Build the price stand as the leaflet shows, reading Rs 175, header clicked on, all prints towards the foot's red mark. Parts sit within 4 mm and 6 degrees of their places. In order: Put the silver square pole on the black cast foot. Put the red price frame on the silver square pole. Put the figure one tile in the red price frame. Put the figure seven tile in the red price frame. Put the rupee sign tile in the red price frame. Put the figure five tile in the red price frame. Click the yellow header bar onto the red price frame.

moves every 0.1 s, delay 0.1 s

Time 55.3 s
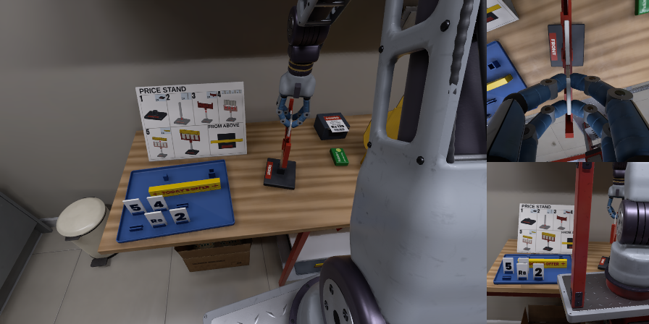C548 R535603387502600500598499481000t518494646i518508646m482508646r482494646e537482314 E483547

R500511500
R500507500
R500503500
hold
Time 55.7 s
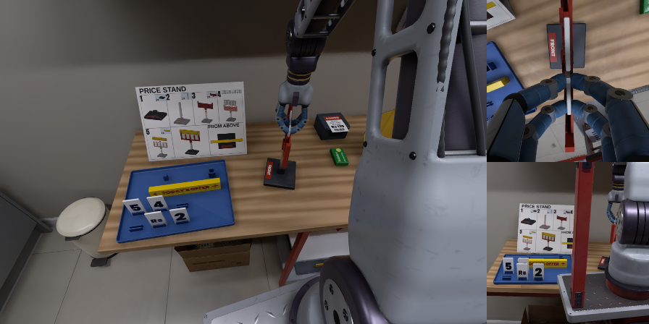C548 R535608387502600500598499481000t518494646i518508646m482508646r482494646e537483317 E483547

hold
Rt500513494i500479489m500479489r500520490
Rt500501500i500499500m500499500r500501500
Rt500499500i500501500m500501500r500499500
hold
Rt500500499i500500499m500500499r500500499
Rt500499499r500500499
Rt500495500i500504500m500504500r500495500
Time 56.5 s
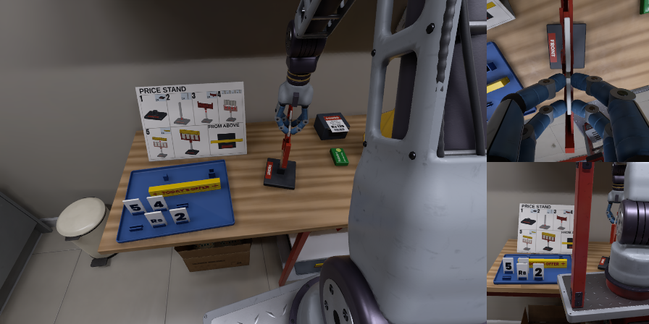C548 R535608387502600501598499481003t518491646i518511646m482511646r482491646e537483317 E483547

Rt500492500i500507500m500507500r500491500
Rt500493501
Rt500497501i500503501m500503501r500496501
R500495500
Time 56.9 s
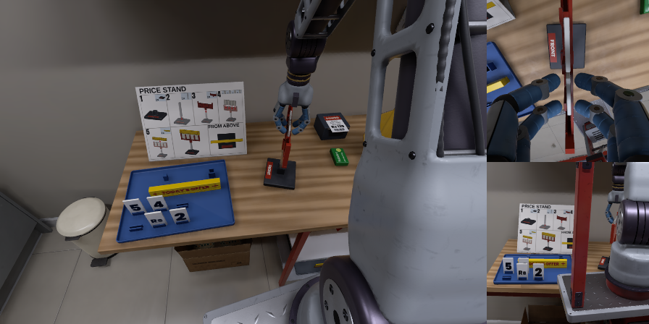C548 R535609387502600501598499481017t518484646i518516646m482517646r482484646e537484317 E483547

R500485500
R496476498500498500500
R488474494500493500500
R475484488500487500500
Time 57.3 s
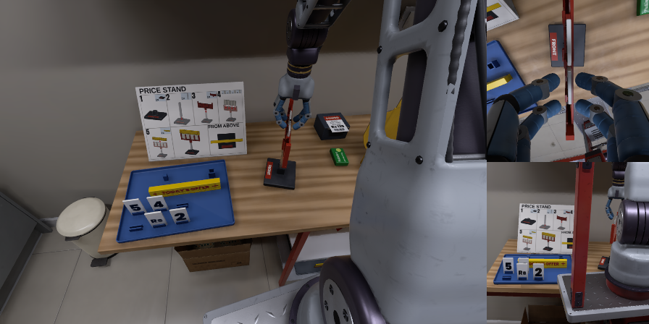C548 R534602387502600501599499483017t518484647i518517647m482517647r482483647e536482313 E483547

R461502482500480500500
R452516478499475500500
R450521476499474500500
R450520476500474501500
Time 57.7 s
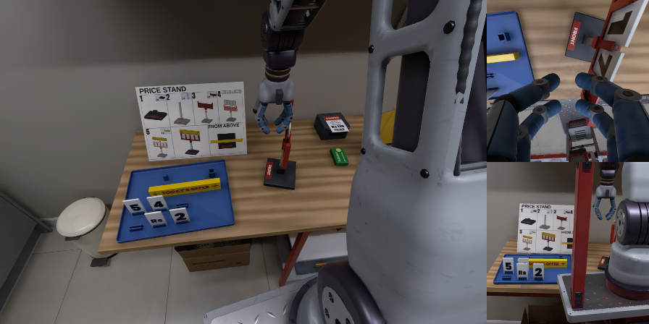C548 R517603379502600501599498513017t518484647i518517647m482517647r482483647e531479309 E483547

R450520477500474501500
R450520477500473501500
R450521477499473500500
R450520476500474501500
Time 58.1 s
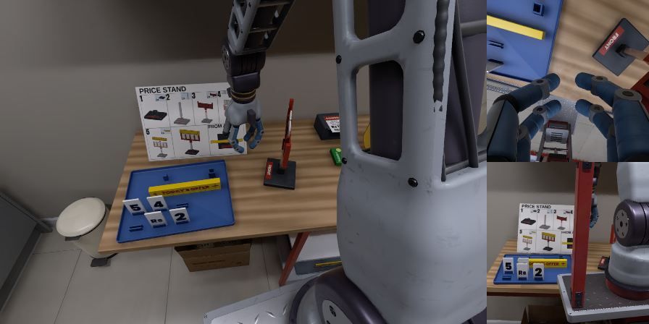C548 R497612370501600501587498549017t518484647i518517647m482517647r482483647e521481309 E483547

R450521477500474501500
R451520476500474501500
R450521477499474500500
R450520476499474501500
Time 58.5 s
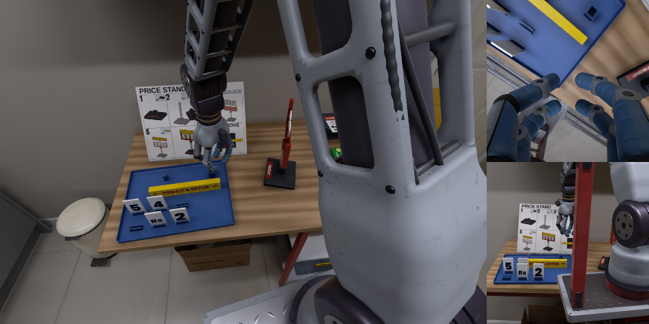C548 R476620360501600501563499578017t518484647i518517647m482517647r482483647e509484309 E483547

R450520477499474501500
R451520477500474501500
R450520477500474501500
R450520477500474501500
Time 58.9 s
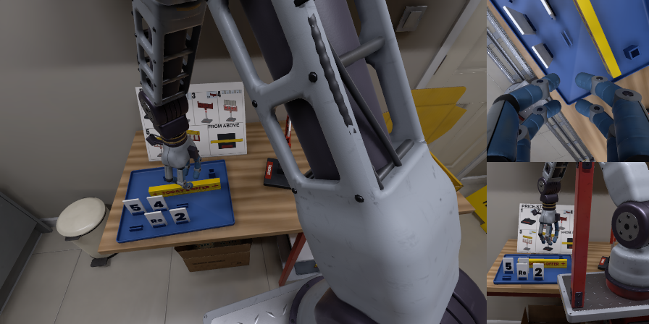C548 R455629351500600501530499595017t518484647i518517647m482517647r482483647e495490309 E483547

R451520477499474500500
R454520478499476500500
R459518481500478501500
R470518486500484501500
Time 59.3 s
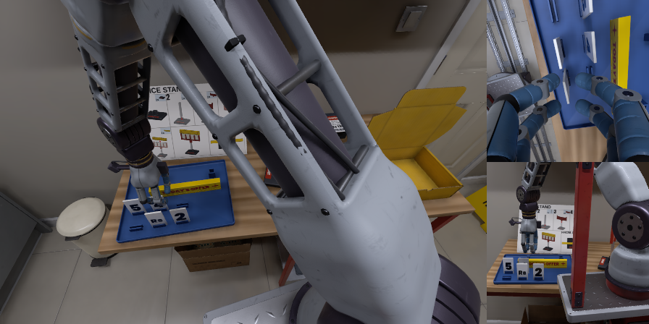C548 R435637341501600500494500600017t518484647i518517647m482517647r482483647e481498307 E483547

R484518492500491501500
R494515497
R499507500
R500502501
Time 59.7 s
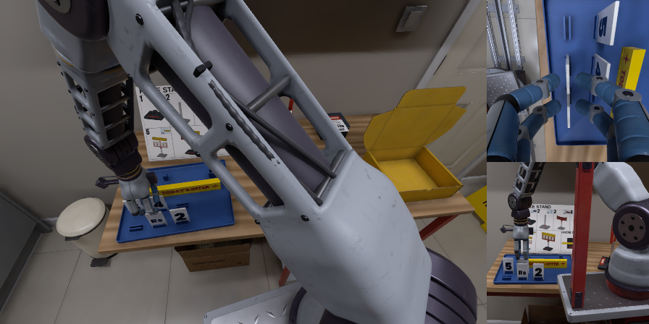C548 R429643338500600500482500598017t518484647i518517647m482517647r482483647e473504307 E483547

hold
hold
R500507499t500501500i500498500m500498500r500502500
R500514499
R500520499
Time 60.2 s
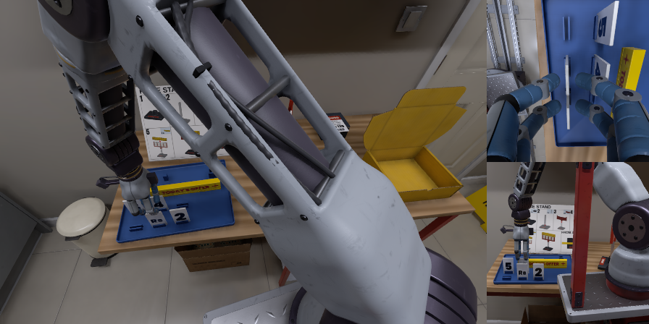C548 R429644339500600500483500599016t518484647i518516647m482516647r482484647e473505307 E483547

R500520500500501500500
R500518499
R500513500
R500508500
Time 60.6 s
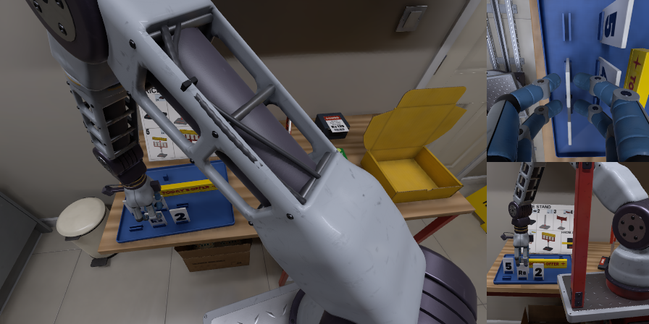C548 R429652338500600500484500599014t518485647i518515647m482515647r482485647e469510309 E483547

hold
hold
hold
Rt500504500i500496500m500496500r500504500
Rt500505500i500494500m500494500r500506500
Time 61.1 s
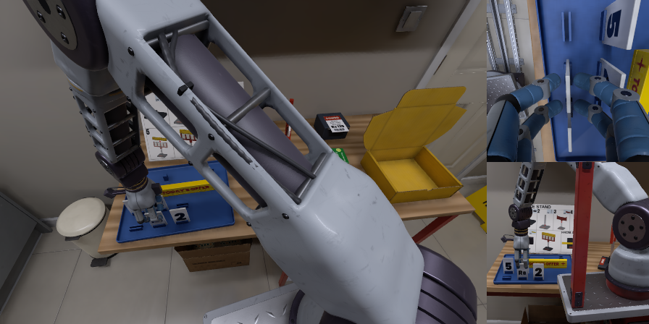C548 R429654338500600500484500599014t518485647i518515647m482515647r482485647e469511310 E483547

Rt500506500i500494500r500506500
Rt500505500i500494500m500494500r500506500
Rt500505500i500494500m500494500r500506500
Rt500506497i500491496m500491496r500509496
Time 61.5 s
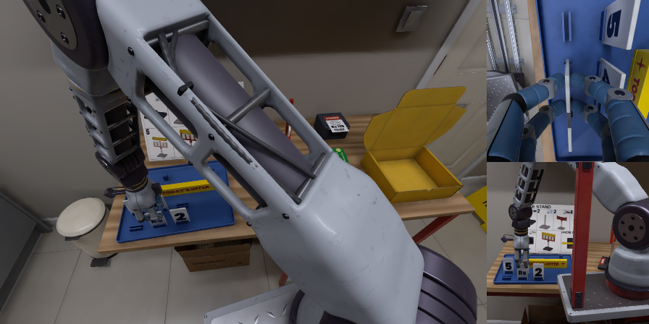C548 R429654338500600500484500599002t518491647i518509648m482509648r482491648e469511310 E483547

Rt500516491i500476486m500477486r500524486
Rt500525484i500464474m500464475r500536474
R500498500t500527482i500462471m500462472r500538471
R500494500t500526483i500462472r500537473
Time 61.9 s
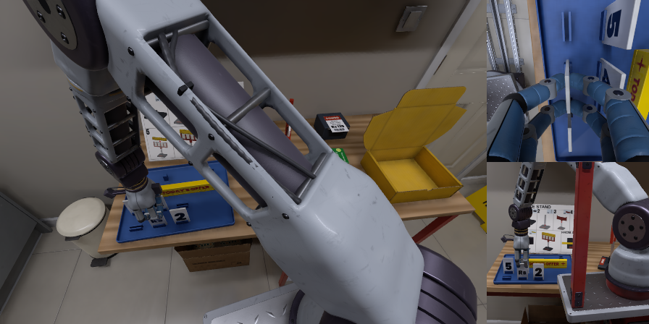C548 R429654338500600500484500599000t518493646i518507646m482508646r482493646e469511310 E483547

R500489500
R500485500
R500482500
R500478500
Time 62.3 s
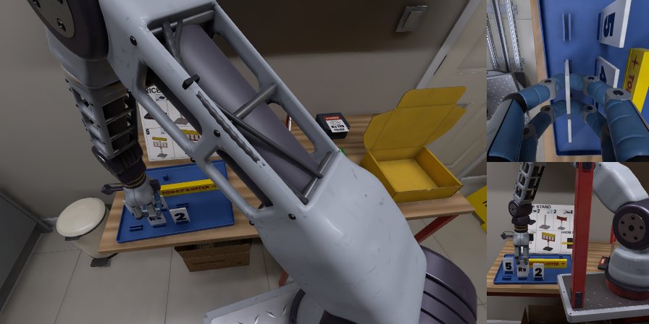C548 R429649338500600500484500599000t518493646i518507646m482508646r482493646e470508309 E483547

R506473504500503500500
R516471512500508500500
R528472520500514500500
R537475526500518499500
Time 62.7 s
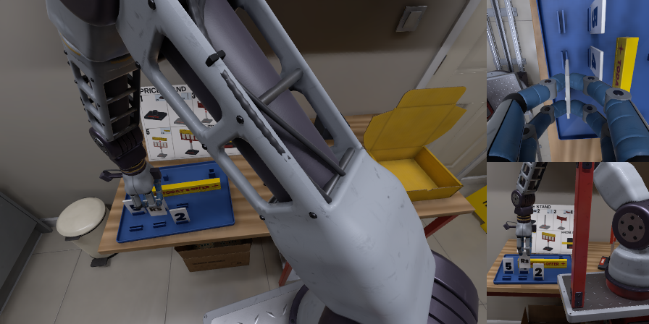C548 R433638341500600500491500600000t518493646i518507646m482508646r482493646e476501307 E483547

R541476529500520499500
R542477530500521500500
R542477530500522500500
R543478529500522499500
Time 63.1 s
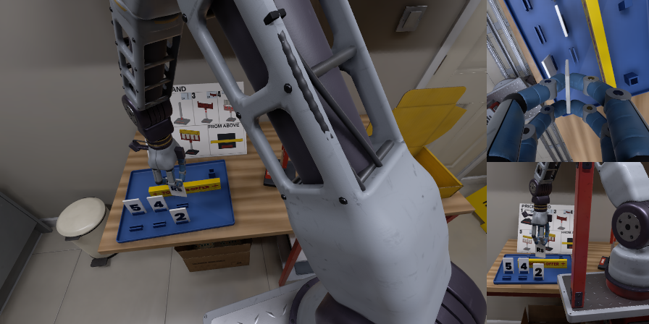C548 R450629353499600500520500598000t518493646i518507646m482508646r482493646e489493310 E483547

R543478529500521499500
R543478530500521500500
R542478530500521500500
R542478530500521499500
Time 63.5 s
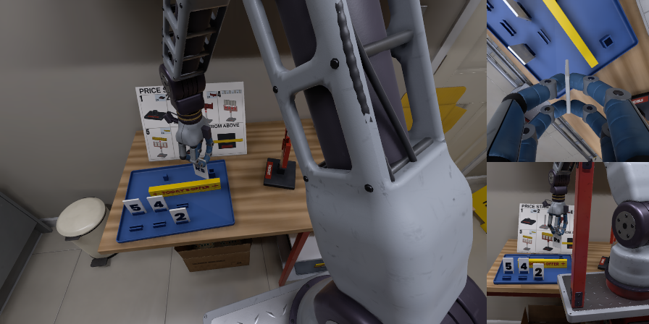C548 R468619365499600500549500587000t518493646i518507646m482508646r482493646e502488312 E483547

R542477530501521499500
R543478530501521499500
R543478530500521499500
R542478531500521499500
